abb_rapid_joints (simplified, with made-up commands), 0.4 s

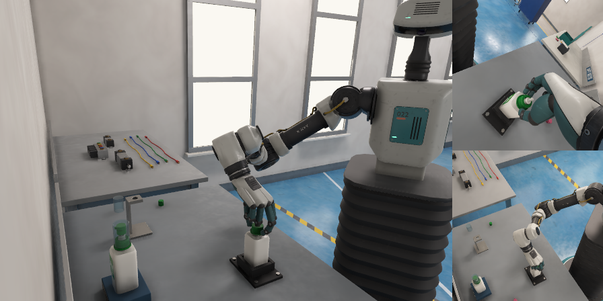R joints 17 50 110 86 -94 -48, 419 -325 955, 0 0 -100, 28 96 0, 36, tips 15 22 124, 23 71 125, 6 73 125, -10 40 66, -22 39 58. Torso joints 360. Base. Camera 1128 -61 1375, -86 -44 -28, -46 89 2
MoveAbsJ [17.0,50.3,110.1,86.4,-94.2,-47.9], v10, fine, tool0;
g_MoveTo 35.5;
Set_thumb [14.9,21.5,124.0];
Set_index [23.5,71.5,125.0];
Set_middle [6.3,72.7,125.4];
Set_ring [-9.9,40.5,65.8];
Set_little [-21.5,39.3,58.0];
Set_torso [360.2];
Set_base [0.0,0.0,0.0];

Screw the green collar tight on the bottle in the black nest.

MoveAbsJ [23.9,44.0,103.8,87.2,-108.2,-61.1], v80, fine, tool0;
g_MoveTo 24.6;
Set_thumb [15.0,29.4,123.5];
Set_index [23.5,64.8,125.4];
Set_middle [6.3,66.1,125.0];
Set_ring [-9.9,40.4,65.4];
Set_little [-21.5,39.3,58.9];
